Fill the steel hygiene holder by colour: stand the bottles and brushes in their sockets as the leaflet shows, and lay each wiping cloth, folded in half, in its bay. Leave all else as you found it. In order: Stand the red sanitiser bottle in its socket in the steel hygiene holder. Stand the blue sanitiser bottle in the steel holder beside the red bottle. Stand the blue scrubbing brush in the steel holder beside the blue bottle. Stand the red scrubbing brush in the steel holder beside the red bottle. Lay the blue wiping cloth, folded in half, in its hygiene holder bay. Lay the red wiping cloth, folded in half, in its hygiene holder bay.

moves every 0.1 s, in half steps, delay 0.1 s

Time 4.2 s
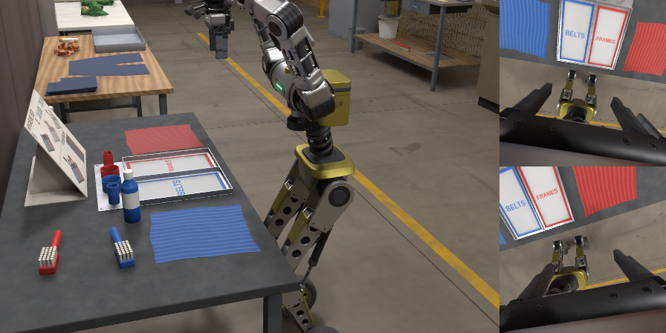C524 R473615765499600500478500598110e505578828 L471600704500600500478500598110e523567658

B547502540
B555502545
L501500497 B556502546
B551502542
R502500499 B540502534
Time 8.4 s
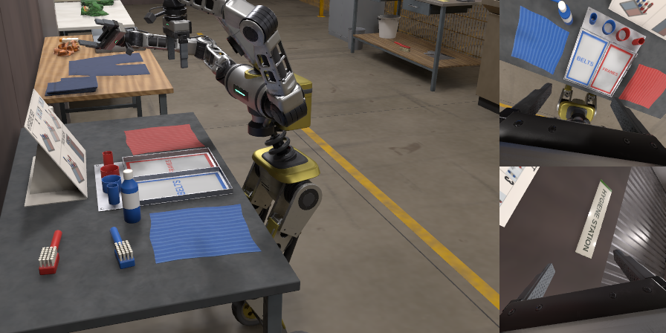C524 R345600775430473434553418477110e450628833 L444601675500600500458500591110e505567642

R403628545427522422500
R415632533430522423500
R427630522432522426500e459530477
R440620512436524431500e460518475
R452608500441524435500e459512473
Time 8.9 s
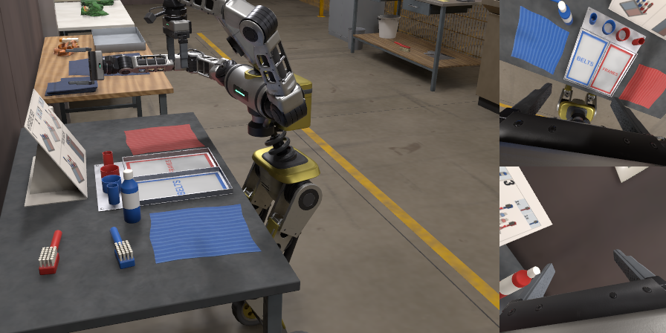C524 R322633784408496461490406533110e442637828 L444601675500600500458500591110e505567642

R464602493446524439500e460510470
R472586488450524446500e460500470
R482576485456524449500e464494470
R488560484461524453500e464490470
R495552484466524457500e468486472
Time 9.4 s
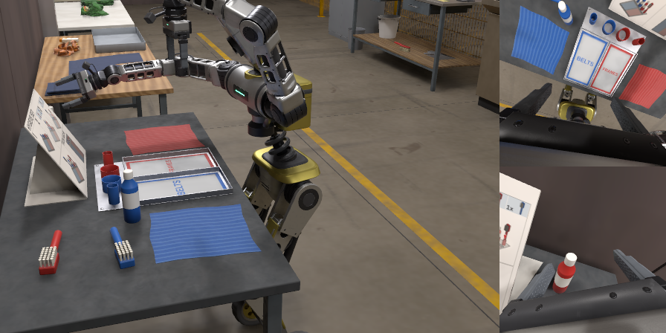C524 R313659782409533475461451578110e431638820 L444601675500600500458500591110e505567642

R498540485473524462500e473484474
R502528487478522466500e477484476
R503520489479518473500e481482479 Le500500500
R504516491484516477500e486482480
R505510493488516479500e488488484
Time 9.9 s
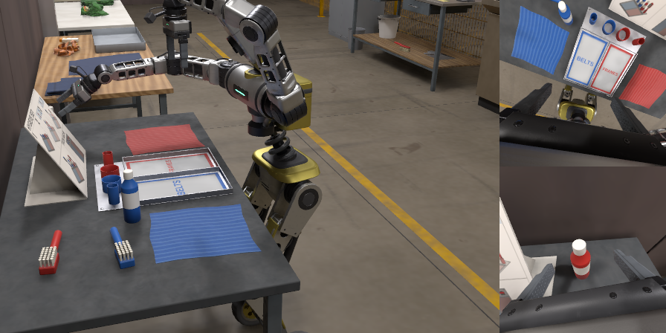C524 R313670778421559482470489595110e423633812 L444601675500600500458500591110e505567642

R506506494490514483500e489488485
R503502498491510489500e492490491
R501500497494506494500
R502502499498504497500
hold
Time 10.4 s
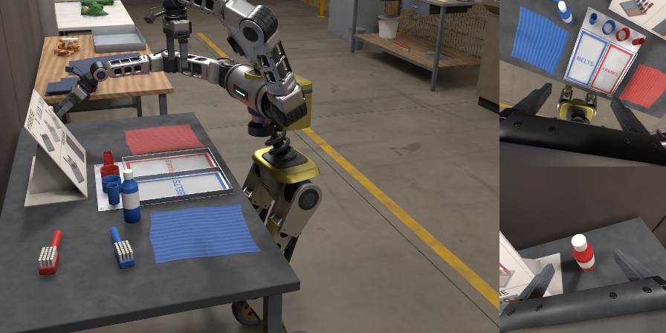C524 R314671777427566484478500598110e422631810 L444601675500600500458500591110e505567642

hold
hold
R487516498500500500480
R473536497
R462554494501498497500
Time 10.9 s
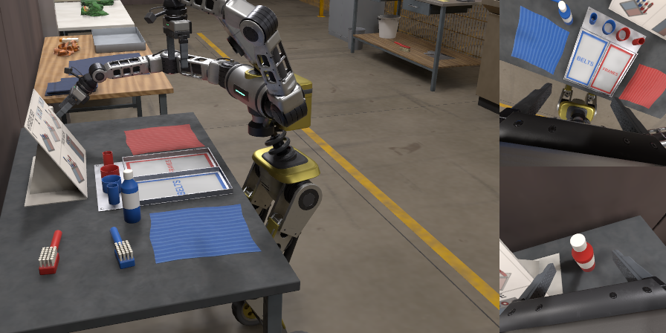C524 R312673776427567485479500598091e421631808 L444601675500600500458500591110e505567642

R457558493
R464546493
R474530494501500502460
R485516497501500502460
R495506499500500500460
